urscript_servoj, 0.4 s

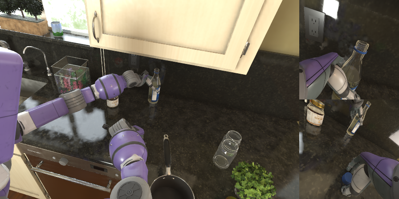R joints 131 12 -104 91 -114 57 -115, 565 99 15, 0 0 -100, 90 43 0, 47, tips 15 16 124, 23 77 125, 6 78 125, -10 40 66. L joints 113 25 -56 33 -146 46 -86, 844 341 116, 69 -33 -65, -43 -90 0, 82, tips 15 2 124, 21 -95 125, 4 -95 125, -13 -96 122. Torso joints 368. Camera 289 -379 726, 46 64 -62, 84 -53 9
servoj([2.2820, 0.2052, -1.8222, 1.5839, -1.9889, 1.0007, -2.0132]) # right
rq_move(131) # right
set_thumb([0.015, 0.016, 0.124]) # right
set_index([0.023, 0.077, 0.125]) # right
set_middle([0.006, 0.078, 0.125]) # right
set_ring([-0.010, 0.040, 0.066]) # right
servoj([1.9708, 0.4445, -0.9818, 0.5799, -2.5524, 0.8035, -1.5028]) # left
rq_move(36) # left
set_thumb([0.015, 0.002, 0.124]) # left
set_index([0.021, -0.095, 0.125]) # left
set_middle([0.004, -0.095, 0.125]) # left
set_ring([-0.013, -0.096, 0.122]) # left
set_torso([0.368])

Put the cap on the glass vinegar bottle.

rq_move(159) # right
set_thumb([0.015, 0.021, 0.124]) # right
set_index([0.023, 0.072, 0.125]) # right
set_middle([0.006, 0.072, 0.125]) # right
set_ring([-0.010, 0.041, 0.066]) # right
servoj([1.9702, 0.4453, -0.9821, 0.5816, -2.5535, 0.8039, -1.5012]) # left
rq_move(65) # left
set_thumb([0.015, -0.004, 0.124]) # left
set_index([0.021, -0.091, 0.125]) # left
set_middle([0.004, -0.089, 0.125]) # left
set_ring([-0.013, -0.092, 0.122]) # left
